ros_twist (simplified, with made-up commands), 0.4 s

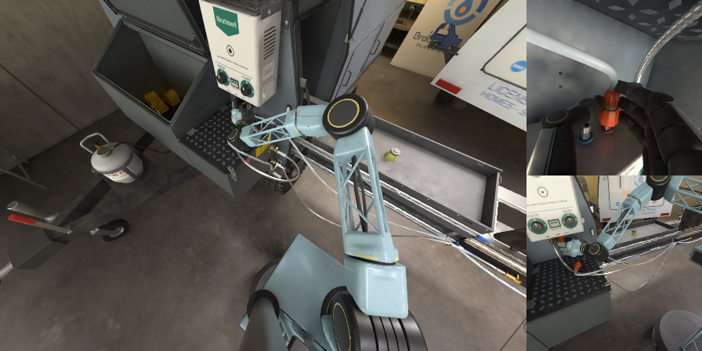R 595 821 1244, 82 57 -2, -56 82 -11, 18, tips 0 -27 174, 30 7 177, 0 14 178, -30 17 178. Base. Camera -5 246 1853, 41 31 -86, 61 -80 0

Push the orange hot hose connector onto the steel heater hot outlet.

twist: {linear: {x: 0.002, y: 0.003, z: 0.049}, angular: {x: 0.00, y: 0.00, z: 0.00}}
gripper: {position: 0.004}
thumb: {thumb_x: 0.000, thumb_y: 0.000, thumb_z: 0.000}
index: {index_x: 0.000, index_y: 0.000, index_z: 0.000}
middle: {middle_x: 0.000, middle_y: 0.000, middle_z: 0.000}
ring: {ring_x: 0.000, ring_y: 0.000, ring_z: 0.000}
cmd_vel: {linear: {x: 0.000, y: 0.000}, angular: {z: 0.000}}
